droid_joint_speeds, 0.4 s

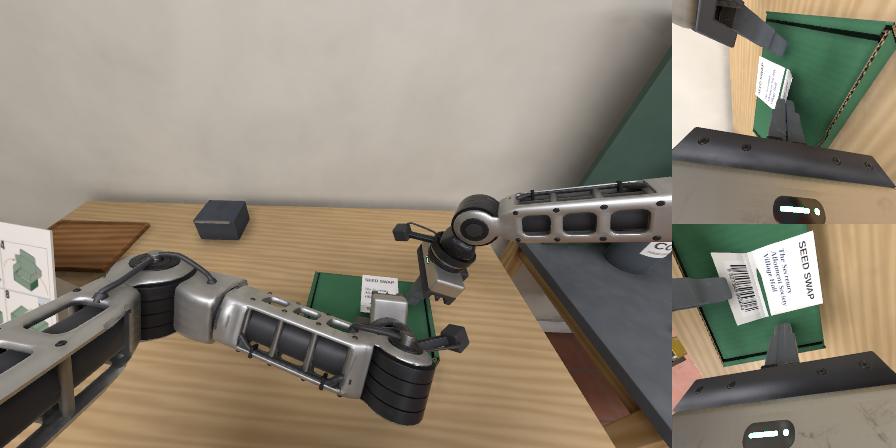R joints 100 48 -122 108 96 -51 -24, 423 -168 97, 5 26 -97, 98 -19 0, 0. L joints 67 0 -102 110 17 -98 10, 379 -94 111, 73 -12 -67, -66 12 -74, 0. Torso joints 420. Base. Camera 125 -3 525, 78 -3 -62, -4 -100 0

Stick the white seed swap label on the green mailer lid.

[0.00, 0.00, 0.00, 0.00, 0.00, 0.00, 0.00, 1.00, 0.00, 0.00, 0.00, -0.03, -0.01, 0.03, -0.01, 0.97, 0.000, 0.000, 0.000, 0.000]
